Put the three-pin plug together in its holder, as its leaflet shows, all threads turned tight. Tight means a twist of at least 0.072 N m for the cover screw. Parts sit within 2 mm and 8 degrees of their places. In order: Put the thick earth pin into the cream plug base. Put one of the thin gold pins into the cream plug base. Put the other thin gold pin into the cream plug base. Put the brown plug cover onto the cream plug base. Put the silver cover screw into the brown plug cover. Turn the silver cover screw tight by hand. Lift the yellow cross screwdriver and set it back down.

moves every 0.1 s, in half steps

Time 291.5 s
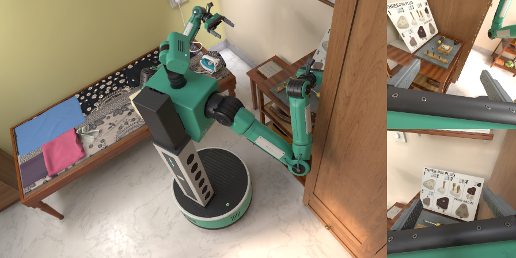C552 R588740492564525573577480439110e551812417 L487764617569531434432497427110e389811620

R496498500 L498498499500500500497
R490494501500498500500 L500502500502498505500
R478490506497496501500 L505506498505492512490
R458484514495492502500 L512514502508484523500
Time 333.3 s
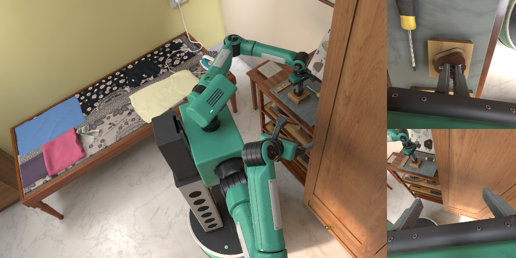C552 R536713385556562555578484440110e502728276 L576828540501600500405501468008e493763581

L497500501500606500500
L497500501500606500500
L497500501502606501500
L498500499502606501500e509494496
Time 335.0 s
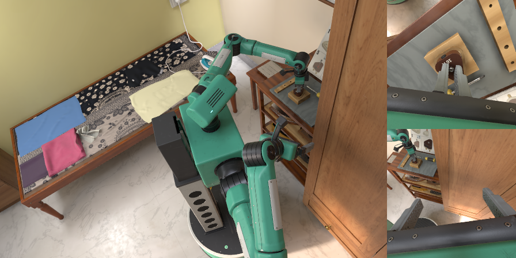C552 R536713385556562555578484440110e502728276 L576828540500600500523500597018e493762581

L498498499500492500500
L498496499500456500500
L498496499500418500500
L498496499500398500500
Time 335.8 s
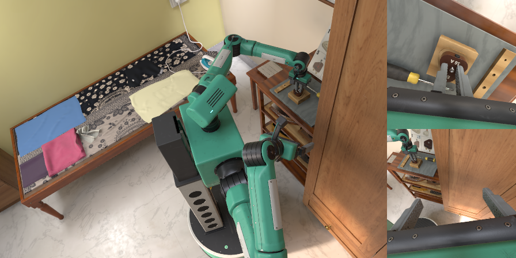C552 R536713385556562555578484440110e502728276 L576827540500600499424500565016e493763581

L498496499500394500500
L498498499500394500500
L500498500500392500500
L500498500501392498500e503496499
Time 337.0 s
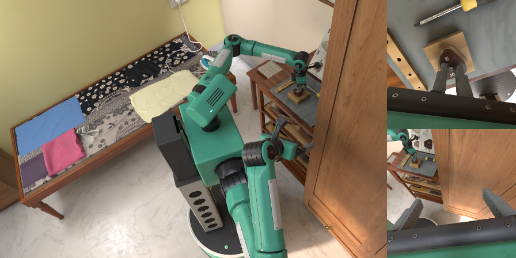C552 R536713385556562555578484440110e502727276 L576827540500600500506500400016e493763581

L497498501500392500500
L497498501500394500500e503496499
L497500501500394500500
L497498501500394500500
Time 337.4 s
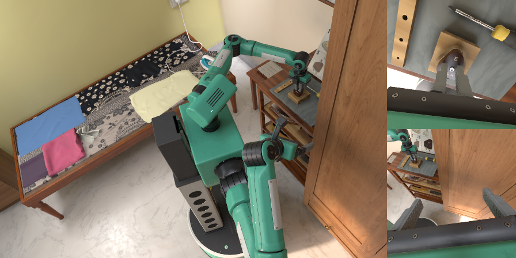C552 R536713385556562555578484440110e502728276 L576827540500600499574500433016e492763581

L498498499500392500500
L498498499500392500500
L496498498500394500500e500498500
L496498500500394500500
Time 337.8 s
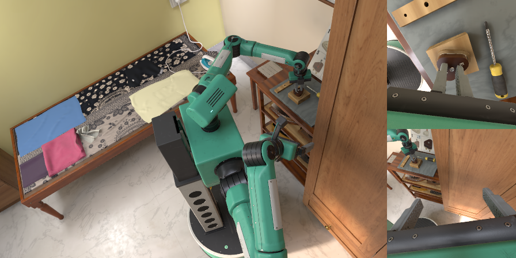C552 R536713385556562555578484440110e502728276 L576827540500600499600500505016e492764581

L498498499500392500500
L498500499500392500500
L498500499500400500500
L497498501500438500500
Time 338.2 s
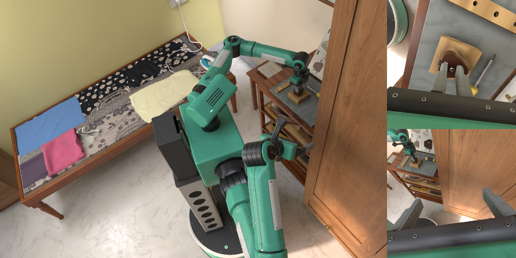C552 R536713385556562555578484440110e502727276 L575827540500600499569500573016e492765581

L497498501500476500500
hold
hold
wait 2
L498498499501500498484
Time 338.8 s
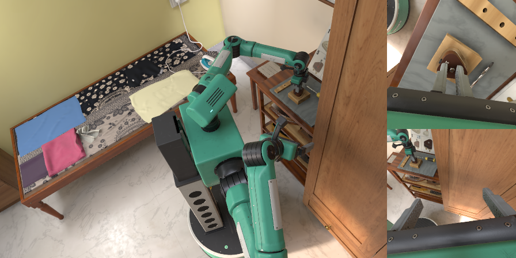C552 R536713385556562555578484440110e502727276 L575827540500600499561501580016e492765581

hold
L500498500500500500500
hold
L498498499500524500500
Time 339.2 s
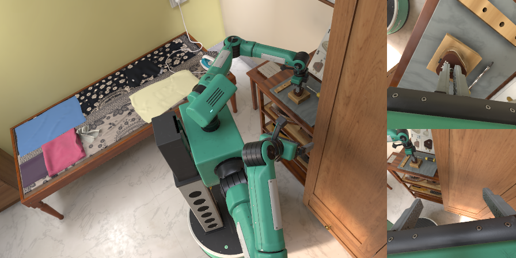C552 R536713385556562555578484440110e502727276 L576827540500600500560500580008e492765581

L498498499500568500500
L498498499500600500500
L498496499500612500500
L498496499500612500500
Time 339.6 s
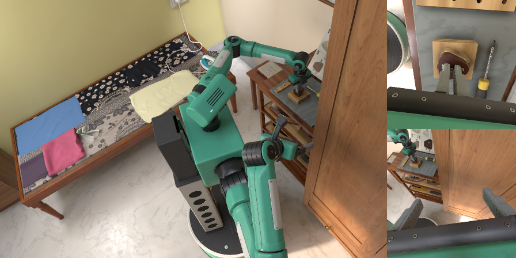C552 R536713385556563555578484440110e502727276 L576827540500600500596500529008e492765581

L500496500500612500500
L500498500500612500500
L498498499500614500500
L498498499500612500500e503496499
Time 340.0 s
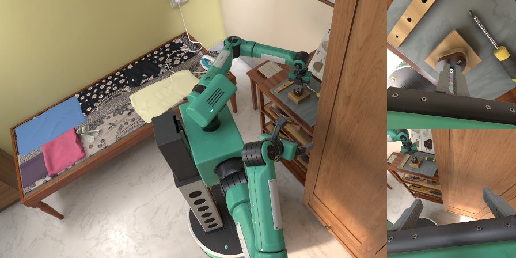C552 R536713385556562555578484440110e502727276 L576827540500600500586500450008e492766581

L498498499500612500500
L498498499500612500500
L498498499500614500500
L498498499500612500500e503494499
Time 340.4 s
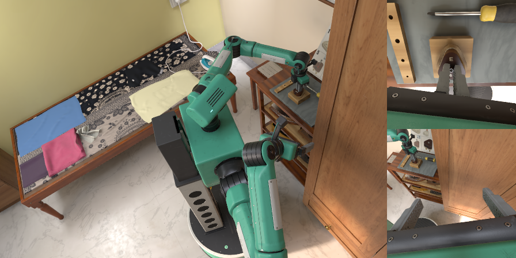C552 R536713385556562555578484440110e502728276 L576827540500600500532500405008e492765581

L499498497500612500500
L499498497500612500500
L498498499499614502500
L496498498499612502500
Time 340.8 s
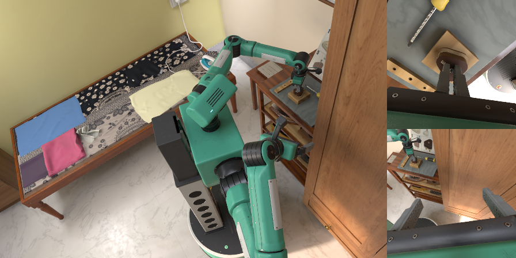C552 R536713385556562555578484440110e502728276 L576827540500600500443500418008e493765581

L496496498500612500500e503494499
L497496496500612500500
L498496499500614500500
L498498499500612500500
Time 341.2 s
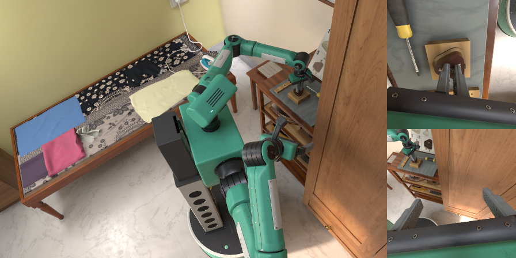C552 R536713385556562555578484440110e502728276 L576827540500600500403500475008e493764581

L496498498500612500500
L496498498502612501500e503492499
L496498500502612501500
L498498499499612502500
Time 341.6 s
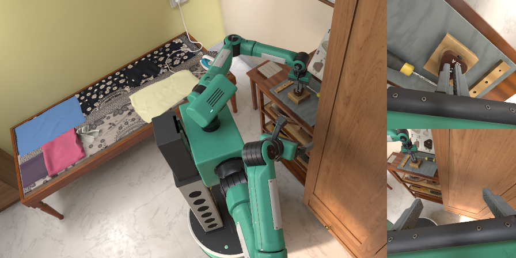C552 R536713385556562555578484440110e502728276 L576827540501600500422500563008e493763581

L496498500499612502500
L496498500500614500500
L496498498500614500500
L498498499500588500510
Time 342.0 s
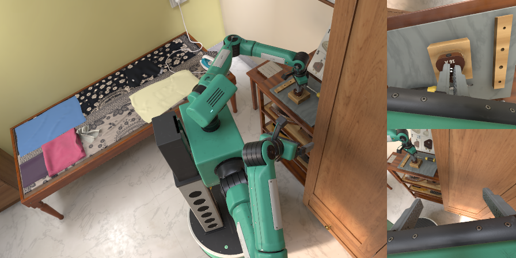C552 R536713385556563555578484440110e502728276 L575827540501600500483500598008e492764582

L498498499500544500508
hold
hold
L498498499500476500500e503494499
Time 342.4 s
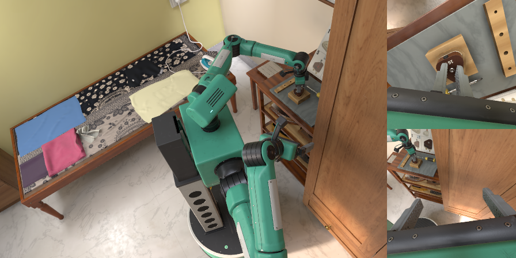C552 R536713385556562555578484440110e502728276 L575827540501600500512500599016e492764582

L498498499500436500500
L498498499500406500500
L498500499500394500500
L500498500500394500500e503498499
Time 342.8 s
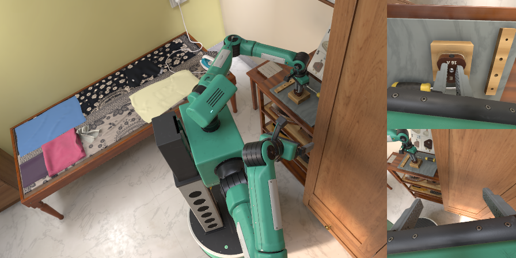C552 R536713385556562555578484440110e502728276 L575827539500600500464500593016e492764581

L500498500498394499500
L500496500498394499500
L498498499500392500500
L500498500500394500500
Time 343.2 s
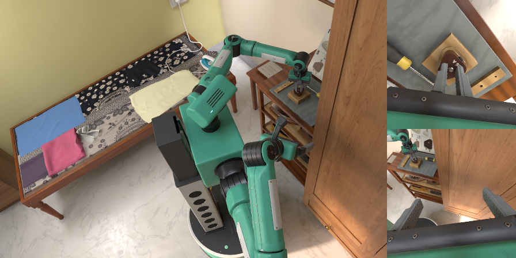C552 R536713385556562555578484440110e502728276 L576827539500600500405500532016e493764581

L500500500501394498500e500498500
L499498502501394498500
L499498502498394499500
L500498500498392499500
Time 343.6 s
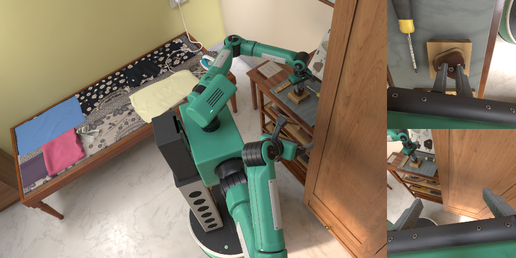C552 R536713385556562555578484440110e502728276 L576827540500600500410500456016e493764581

L497498501500392500500
L497498501500394500500e503496499
L497500501501394498500
L498498499501394498500
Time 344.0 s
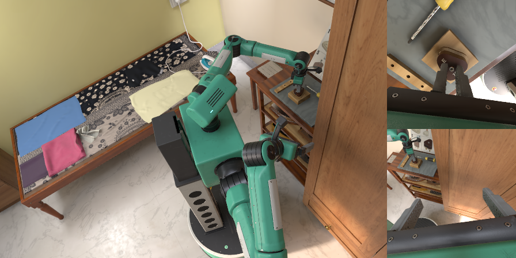C552 R536713385556562555578484440110e502728276 L576827540500600500458500409016e493764581

L498498499500394500500
L499498502498392499500
L497498501498394499500
L497498501500394500500e500498500
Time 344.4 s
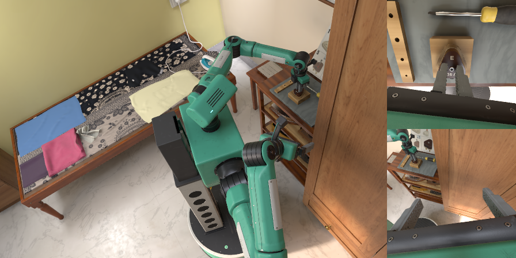C552 R536713385556562555578484440110e502728276 L576827540500600499543499410016e492766581

L497498501500394500500
L498498499501392498500
L496500498500392500500
L497498501500394500500e503498499
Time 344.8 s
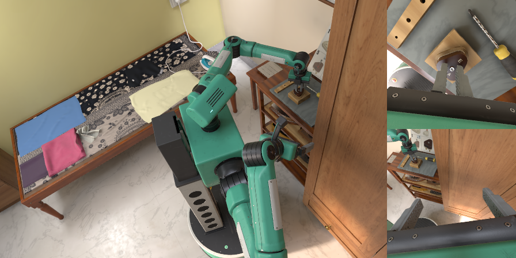C552 R536713385556562555578484440110e502728276 L576827540500600500594500466016e492766581

L497498501500394500500
L498498499500394500500
L496498498500394500500
L498498499500414500500
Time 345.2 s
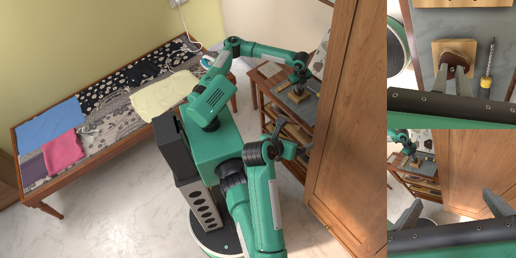C552 R536713385556562555578484440110e502728276 L576827540500600500591500542016e492766581

L498498499500450500500
L498500499500476500500
L498500499500486500500
L498498499500486500500
